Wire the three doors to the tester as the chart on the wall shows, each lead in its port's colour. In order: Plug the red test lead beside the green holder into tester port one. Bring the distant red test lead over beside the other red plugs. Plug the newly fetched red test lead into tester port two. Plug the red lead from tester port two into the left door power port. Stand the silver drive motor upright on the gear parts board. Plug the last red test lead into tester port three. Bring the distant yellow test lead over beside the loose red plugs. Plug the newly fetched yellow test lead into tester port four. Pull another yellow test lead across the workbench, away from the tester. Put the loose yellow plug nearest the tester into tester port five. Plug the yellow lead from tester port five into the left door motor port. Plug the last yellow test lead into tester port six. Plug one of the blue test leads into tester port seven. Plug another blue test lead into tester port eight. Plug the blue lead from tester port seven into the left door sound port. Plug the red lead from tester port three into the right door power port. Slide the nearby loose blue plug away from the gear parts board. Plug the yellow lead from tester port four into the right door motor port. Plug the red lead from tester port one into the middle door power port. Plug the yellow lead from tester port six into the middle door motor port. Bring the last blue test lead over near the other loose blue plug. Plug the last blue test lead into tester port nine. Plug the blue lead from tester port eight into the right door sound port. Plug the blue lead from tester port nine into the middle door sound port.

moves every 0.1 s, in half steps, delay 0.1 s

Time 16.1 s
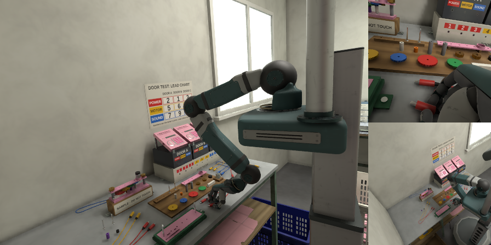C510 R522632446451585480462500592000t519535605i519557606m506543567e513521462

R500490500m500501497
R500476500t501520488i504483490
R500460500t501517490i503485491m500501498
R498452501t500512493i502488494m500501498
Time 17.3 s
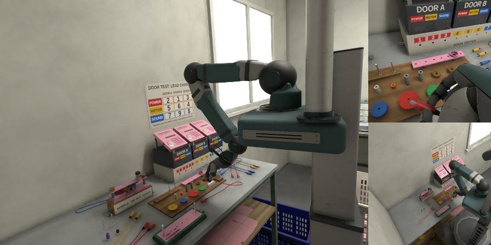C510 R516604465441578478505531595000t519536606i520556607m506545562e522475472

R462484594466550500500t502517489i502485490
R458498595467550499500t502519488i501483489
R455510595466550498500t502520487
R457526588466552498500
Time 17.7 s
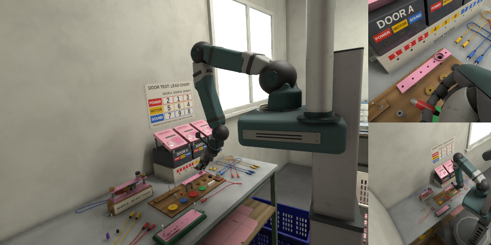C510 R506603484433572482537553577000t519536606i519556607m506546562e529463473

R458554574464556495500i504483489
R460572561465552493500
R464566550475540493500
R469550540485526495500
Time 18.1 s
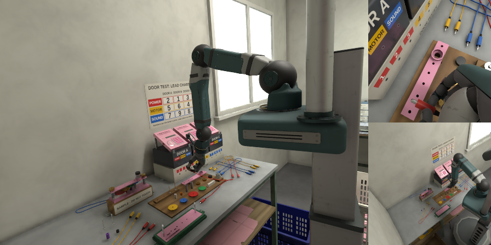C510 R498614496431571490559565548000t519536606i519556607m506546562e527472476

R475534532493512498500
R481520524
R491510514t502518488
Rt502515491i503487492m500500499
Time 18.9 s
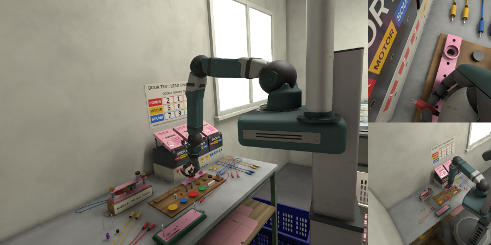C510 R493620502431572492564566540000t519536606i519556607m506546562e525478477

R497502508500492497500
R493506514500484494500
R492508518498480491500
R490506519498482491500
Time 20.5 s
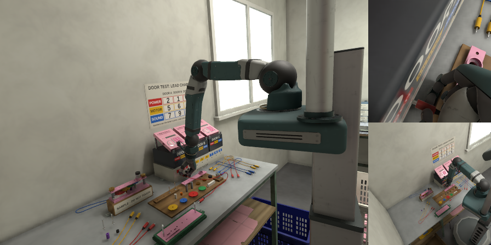C510 R489623508435574483558562552000t518536606i519556607m506546563e526483479

Rt504519488
R498500504499500498500
R497498505497500497500
R494498508497500497500
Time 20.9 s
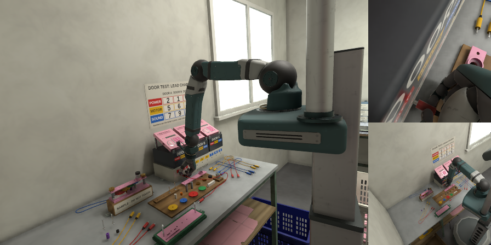C510 R489623508436575483558562552000t518536606i519556607m506546562e526483479

R492498509
R489500509501500502500
R488502511504500505500
R488502511505500506500
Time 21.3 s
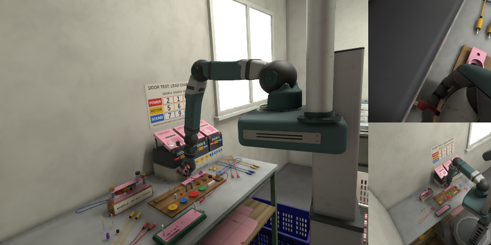C510 R488623509436575483558562552000t518536606i519556607m506546563e526483479

R489502509505500506500
R491500511504500505500
R491500511503500503500
hold
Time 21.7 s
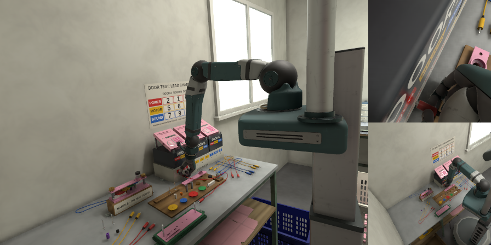C510 R488623509433573485557562554000t517536606i519556607m506546563e526484479

hold
R494500505
R497500503
R498500501
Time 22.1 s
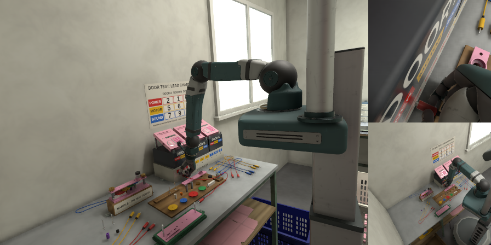C510 R488623509433573486556562554000t518536606i519556607m506546563e526484479

hold
hold
R497494500484504488500
R497490500471506475500
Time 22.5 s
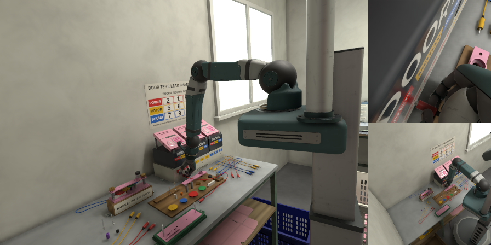C510 R488623509435574483559563551000t518536606i519556607m506546563e526483479

R497490503476504478500
R495494504
R492498507500502500500
R491502508504502505500
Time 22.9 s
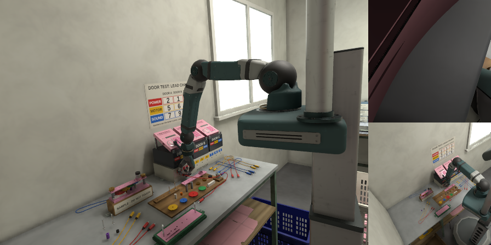C510 R488622508442578477565562544000t518536606i519556607m506546563e525483479

R491504511505500506500
R492504512508500506500
R492502512508500506500
R492500509508500506500
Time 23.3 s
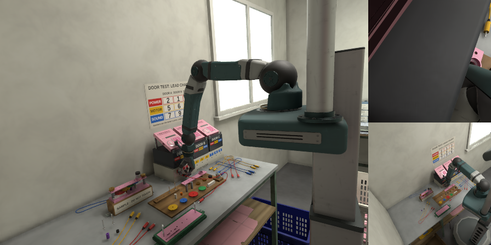C510 R488623509438576480563562546000t517536606i519556607m506546563e526483479

R491500508508500506500
R490502506507500508500
R490502506501500502500
R494500505497500497500
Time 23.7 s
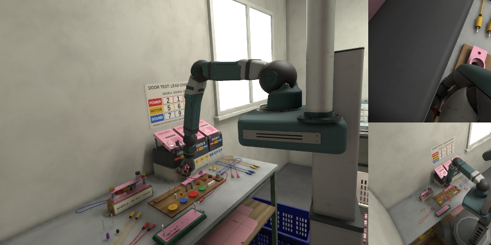C510 R487623509436575483561563549000t518536606i519556607m506546563e525483479

hold
R495500507499500498500
Rt505520487i504483489
hold
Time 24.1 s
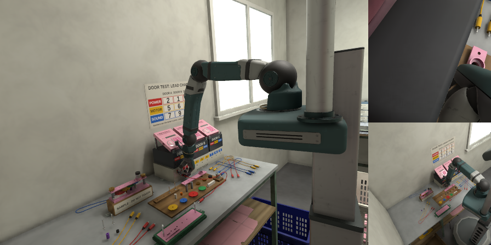C510 R487623509437575482561563548000t518536606i519556607m506546563e525483479

R495500504t504515491i503487492
R498500501t502505498i501495498
R503500497t500499500i500501500
R506500492t500497500i500503500
R509500489t500496501i500503500
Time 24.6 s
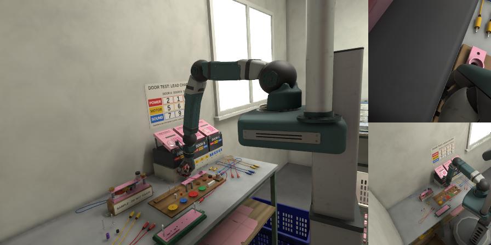C510 R488623509437575482561563548003t518534606i519558607m506546563e526483479

R511500488
R509500489t500499500
R509500489i499502500m500499503
R508500491m500499506
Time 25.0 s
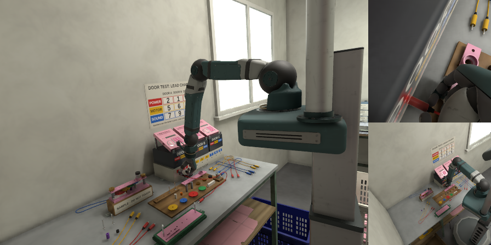C510 R490623506437575482561563548006t518532606i518561607m506545564e526482479

R506500495t499500500
Ri500501500m500500506
Rm500499505
hold
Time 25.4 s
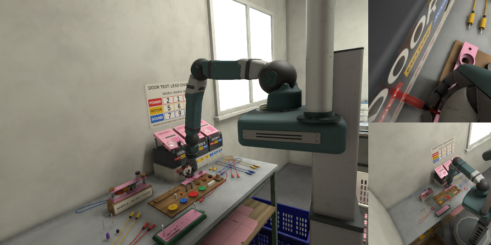C510 R490623506437575482561563548007t517532607i518562607m506544571e526482479

Rt500505500i500495500m500500503
hold
Rm500500502
Ri500495500
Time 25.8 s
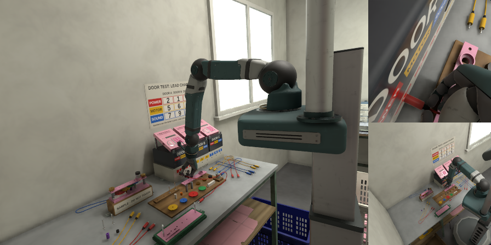C510 R490623506437575482561563548000t517536607i518558608m506544574e526482479

Rt500501500
Rt500501500i500495500
Rt501501498i501497498
Rt501510494i502489493m500500497
Rt503518488i504482487
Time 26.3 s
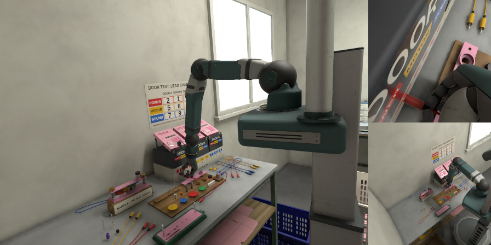C510 R491623506437575482561563548000t518537606i519554608m506543574e526482479

Rt503520488i503481487m500500497
Rm500500497
Rm500500497
Rt503519488m500500497
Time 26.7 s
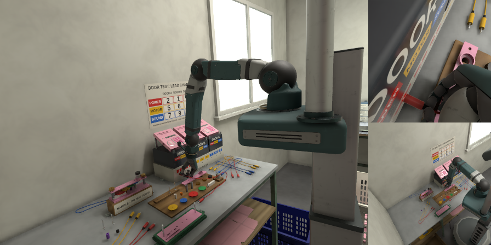C510 R491623506437575482561563548000t517539605i519552607m507543570e526482479

R497500503m500500497
R495500504
R494500505m500500497
R491500508
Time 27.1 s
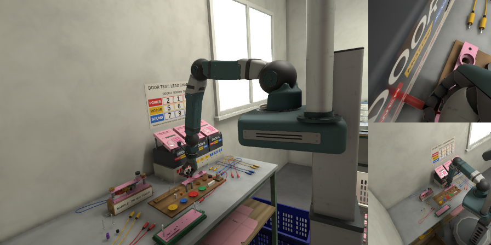C510 R490623506437575482561563548000t517539605i519552607m507543567e526482479

R489498509m500500497
R488498511
hold
Rm500502499
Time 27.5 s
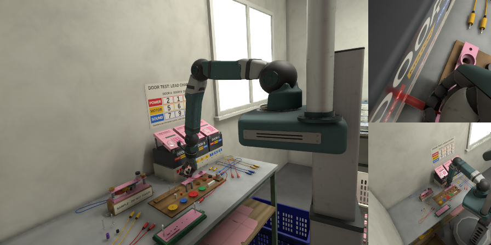C510 R490623506437575482562563547000t516539605i519553607m507545563e526482479

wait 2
R492498507t504516490i503484489m500500501
R495498504t503506496i501495495m500499505
R497498503t502495501i499508500m500497508
R500500500t501490503i498512501m500499506
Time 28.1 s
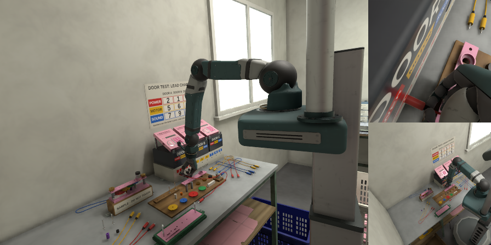C510 R490623506437575482561563548000t517537605i519557607m507543569e526482479

R500500500t501489503i498512501
Ri499507501m500500502
Rt501498499i500502500m500500504
Rt500500499
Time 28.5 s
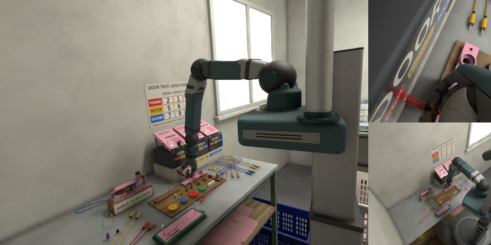C510 R490623506437575482561563548012t517528607i517566608m507543572e526482479

R502498499t500504499i500496500
R511488501500502500500t500503499i500498499
R523478499500504500500t500503500i500497500
R533472492499504498500t500500499i500499499
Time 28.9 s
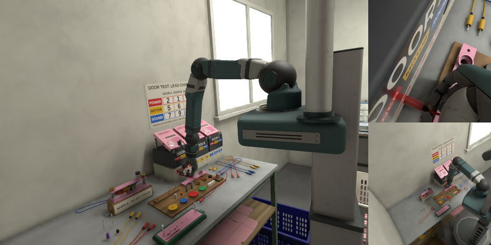C510 R493620506436575483562563547007t518531606i518563608m507543574e527479479

R538470486500504500500t500501500i500498500
R538470477t500500499
R532468470500498500500t500501501
R509460458503488500500t500501500i500498500
